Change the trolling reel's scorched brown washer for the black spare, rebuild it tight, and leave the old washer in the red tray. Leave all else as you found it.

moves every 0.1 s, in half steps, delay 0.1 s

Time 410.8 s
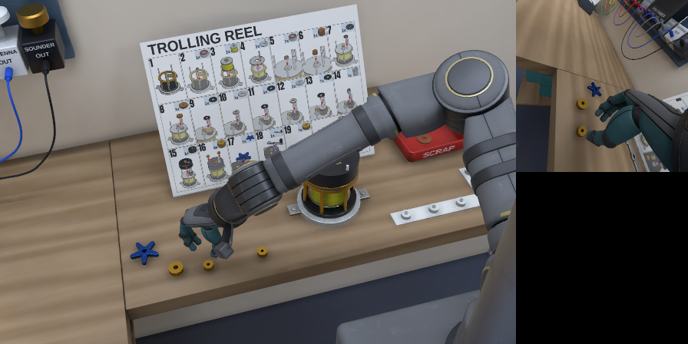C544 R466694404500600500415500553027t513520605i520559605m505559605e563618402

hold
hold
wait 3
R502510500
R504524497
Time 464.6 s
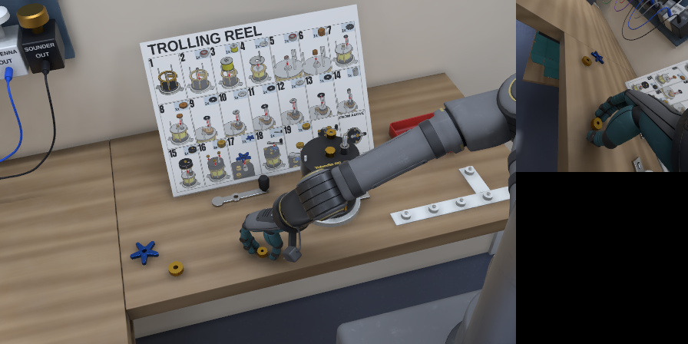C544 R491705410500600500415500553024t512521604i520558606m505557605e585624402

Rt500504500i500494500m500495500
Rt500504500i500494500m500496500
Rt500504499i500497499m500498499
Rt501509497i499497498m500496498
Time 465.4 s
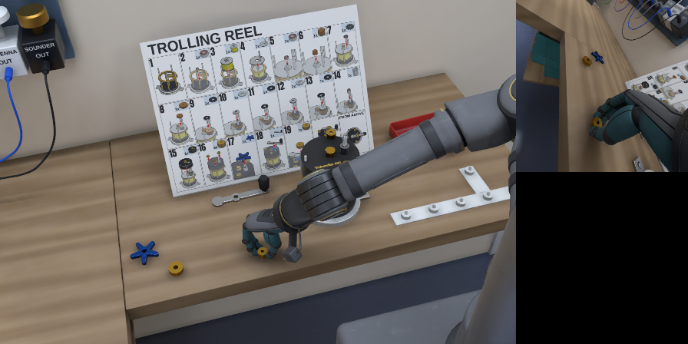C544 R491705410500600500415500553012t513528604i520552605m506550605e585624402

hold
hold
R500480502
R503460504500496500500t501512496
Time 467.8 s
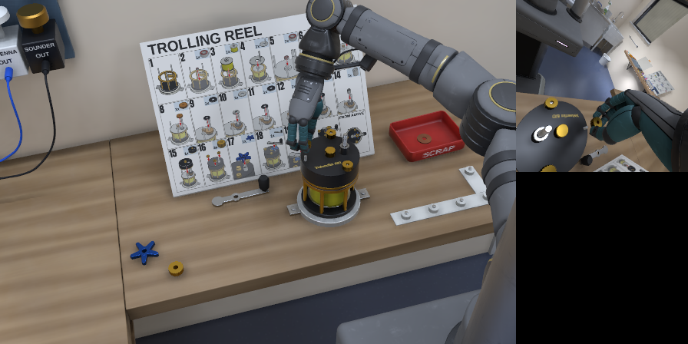C544 R511668437499600499448499414010t512528604i521552605m505549605e575632405

R502520500
R502516500
hold
hold
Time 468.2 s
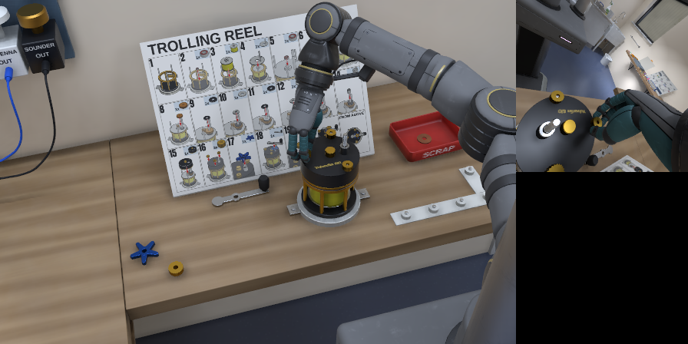C544 R511672437500600500448500414010t512528604i521552605m505549605e575634405

hold
hold
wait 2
R502502502500546500500
R502502502500592500500e598502481
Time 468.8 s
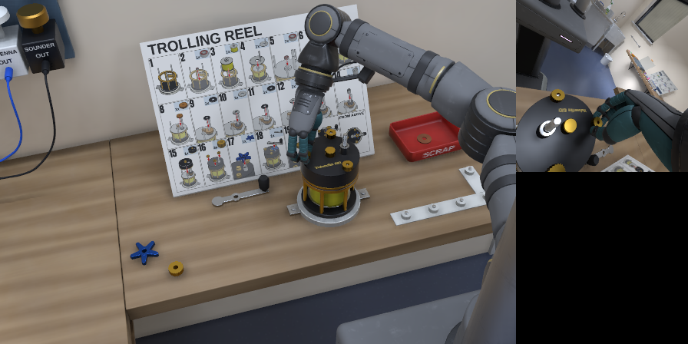C544 R511672437500600500445500417010t512528604i521552605m505549605e577634405

R504500501500628500500
R502500500500640500500e629480454
R502500500500642500500
R502500500500642502500
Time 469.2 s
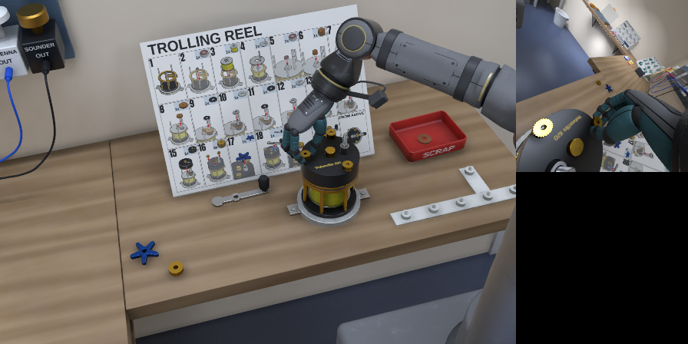C544 R511672437502600500402502478010t513528604i521552605m505549605e597630398

R500500500501638504500e552390442
R500500500501634504500
R500500500501628504500i497490497m500496499
R500502498501626504500e427350446
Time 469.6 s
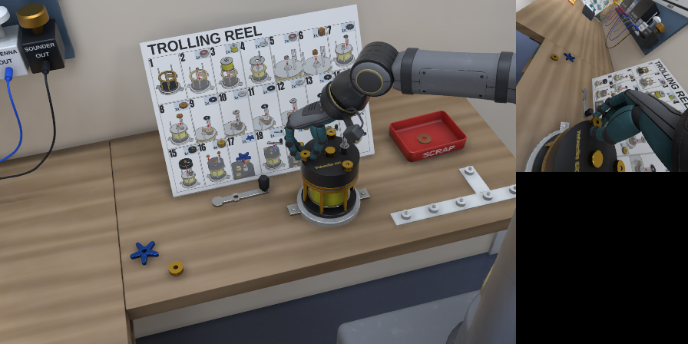C544 R512672437501600500416501554009t512528604i521551605m505548604e601609388

R498502498500628502500
R498502500500634502500
R498500502500638502500e388452497
R499500504502642502500t504515495i498491497
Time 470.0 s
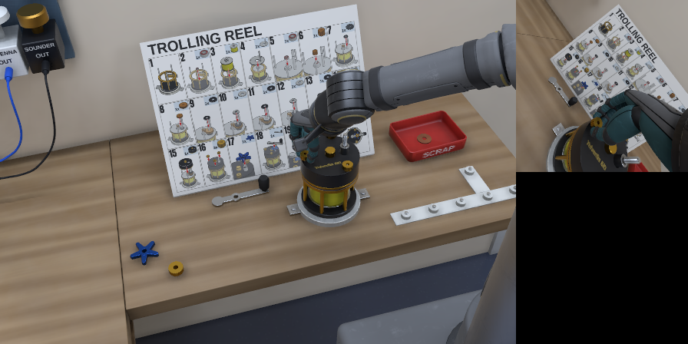C544 R512673437501600499466501594010t511528604i520551605m505548605e589593383

R499500504502644502500e392512532
R499500504502644500500
R498500502500644498500t506517495i499494498
R500502502498644498500e399560543
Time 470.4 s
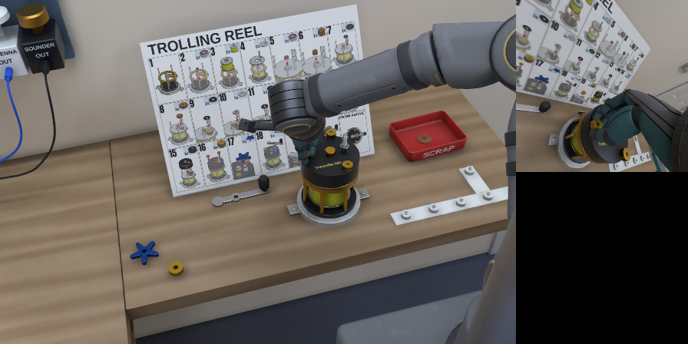C544 R511672437499600500555500583010t510525604i519548605m505548605e567594388

R500502502498644498500
R500504502498644498500e407564526
R500502500498618498500e416544509
R500500500498576498500
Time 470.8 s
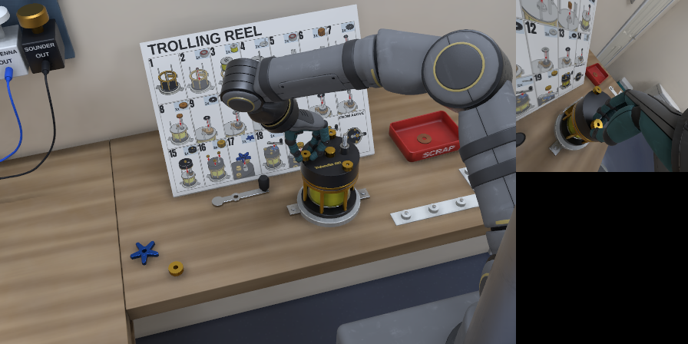C544 R511672437499600500597501525010t510526604i519549605m505549605e556602393

R500498500498510498500t504508498i499497499m500497499
R500498502498442500500t500499500i500499500m500499500
R500500502498392500500t500498500i500500499m500500499
R500500502498366500500t500498500i500501500m500501500
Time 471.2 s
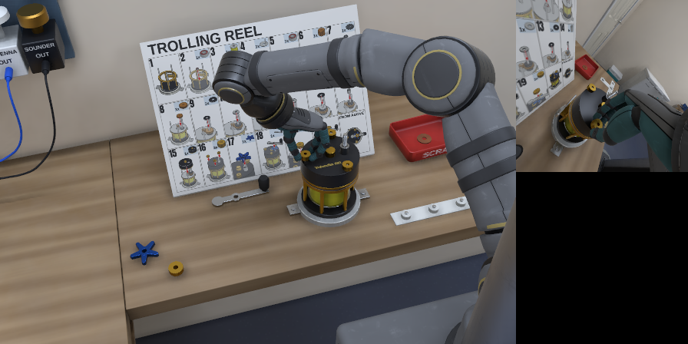C544 R511672437499600501595500532013t510525605i520550605m505550606e552599390

R500500500498358498500t500498500i500502500m500501499
R502500498500358500500t500498500i500503501m500502500e581432447
R501500496500358500500t501497500i500505500m500506500
R503502495500358500500t502497500
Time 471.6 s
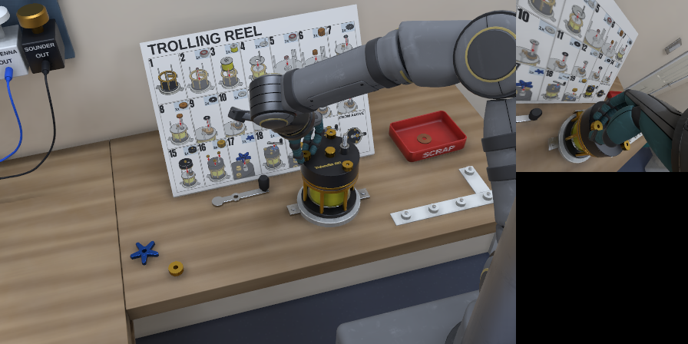C544 R511672437500600500541500591019t510522605i520553605m505553605e565587382

R501502496498356500500t502499500e585470457
R501502496498356500500t502501500i500502500
R502500498498362500500e616532515
R500498502500370502500
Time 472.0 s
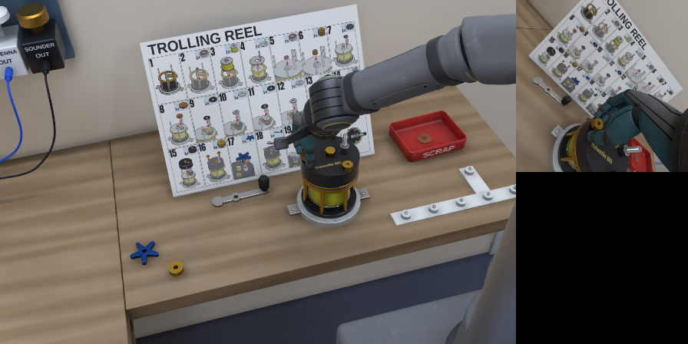C544 R511673436501600499469501595023t512521605i520556605m505557606e575584376

R501496506501376504500
R501494508501376506500m501500500e631670579
R501494506499374504500e596690576
R503496504499368504500
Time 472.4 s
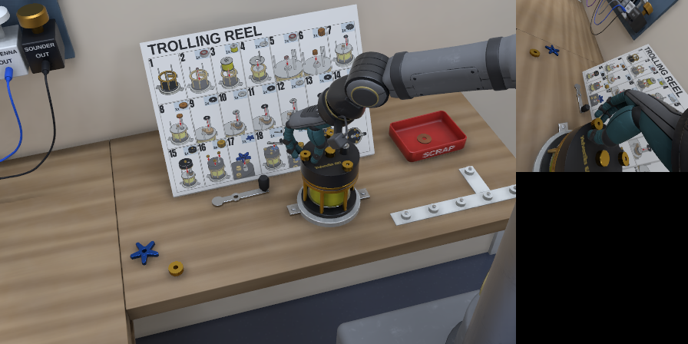C544 R511672437502600501414501550023t513522605i520556605m505557606e597600385

R502500500498362502500
R500502500498358502500
R500502498496356501500t500503500i500499500m500497500e398576562
R498502498496356501500t500506500i500496500m500494500
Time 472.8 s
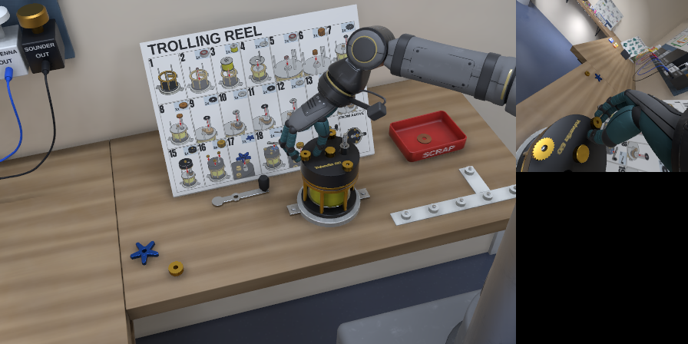C544 R511672437500600501407501464022t513522605i520556605m506556605e595629399

R499500496498362500500
R499498496498398500500t500505500i500498500m500494500
Rt500502499m500499499
Rt500506498i500498499m499497498
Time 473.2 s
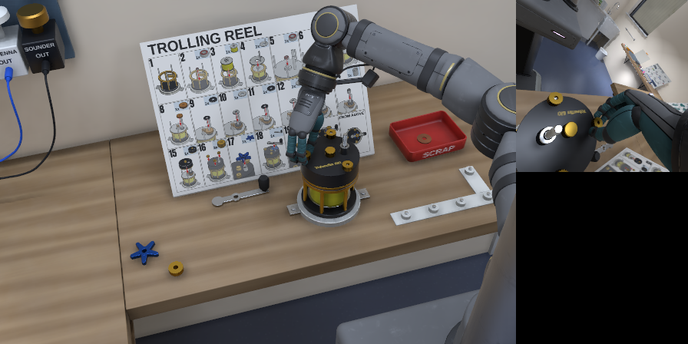C544 R511672437499600500447499415014t513526605i520554605m506551606e577632405

R502498500t501512496i499495499m499495497
R500498500500498500500t501512496
Rt501510497
Rt500509497
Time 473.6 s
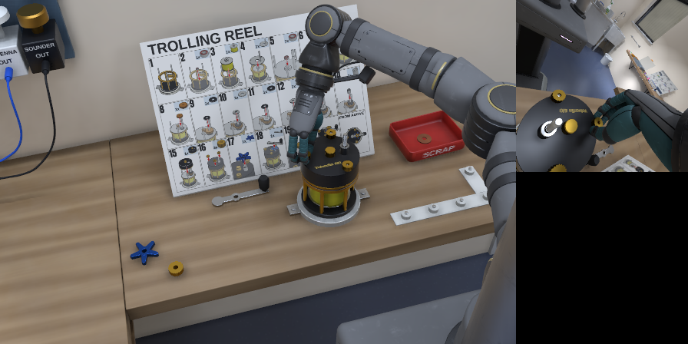C544 R511672437500600500449500414012t513528604i519553605m505551605e576631405

hold
hold
R502498500500544498500e547504493
R502498500500586498500
R502498500500620500500
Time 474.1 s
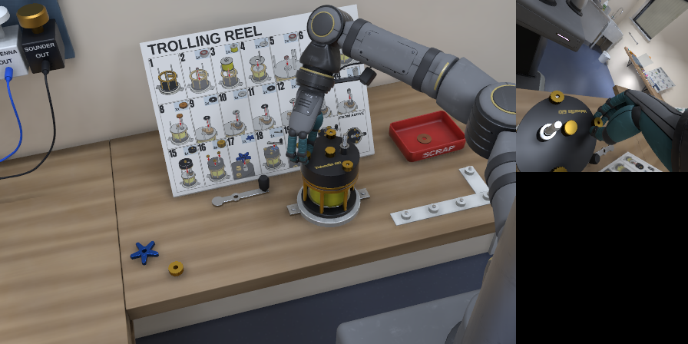C544 R511672437501600500433500426012t513528604i519553605m505551605e582632404

R502498500500630502500t500510497i500496498e625476455
R500498500500632502500t501511496i500495498m500494498
R500498500500634502500t501513496i499494498
R500498500500632502500e549390438
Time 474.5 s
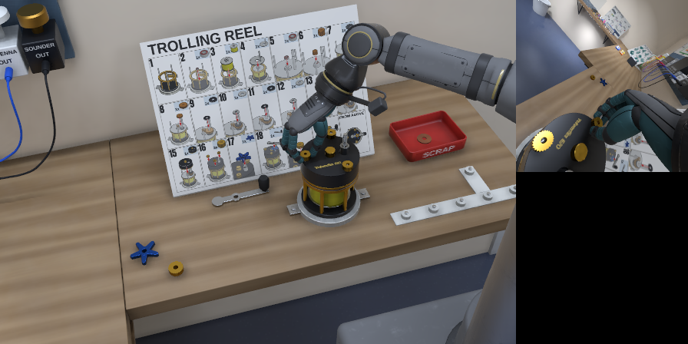C544 R511672437501600500400501492011t513528604i520552605m505550605e600624396

R500498500500632502500t501514496
R500498498501626504500
R498500498500622502500e403324422
R498500498498618502500
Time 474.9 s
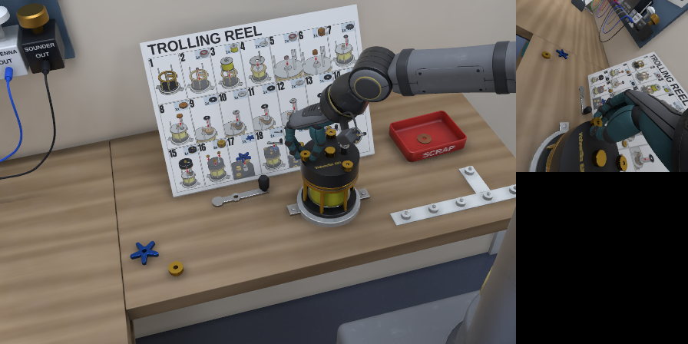C544 R512673437501600500417501555011t512528604i520552605m505550605e600605387

R498498500498618502500e369392437
R500498502500622502500
R501496504502626502500e403474488
R499496504504630499500
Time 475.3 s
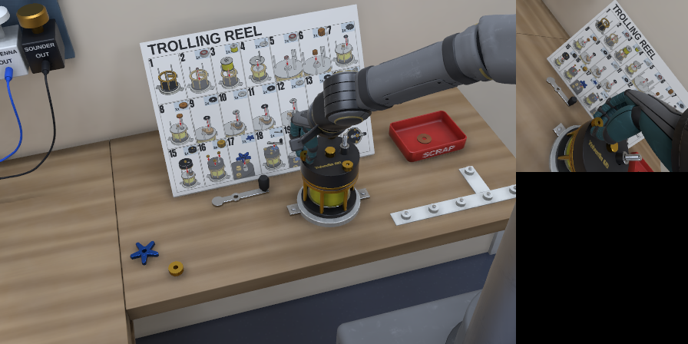C544 R511673436500600498479502598011t511528604i520552605m505551605e575583376

R501498504502632500500
R501498504502634498500e423542552
R501498504500634498500t504515495
R500500502500634498500
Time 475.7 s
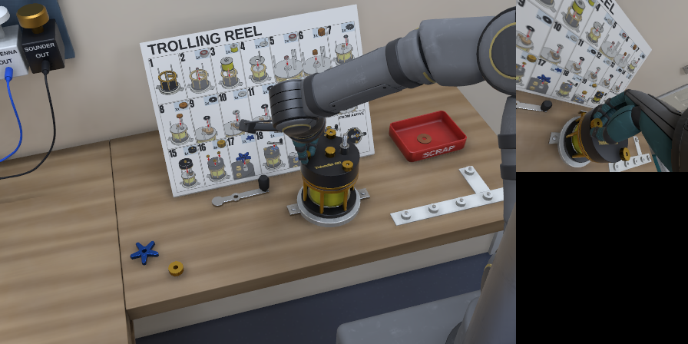C544 R511672437499600500544501590011t510527605i519551605m505550605e566586380

R502500502500634498500e425570550
R502500502498634498500
R502500502498626498500
R502500500498592498500
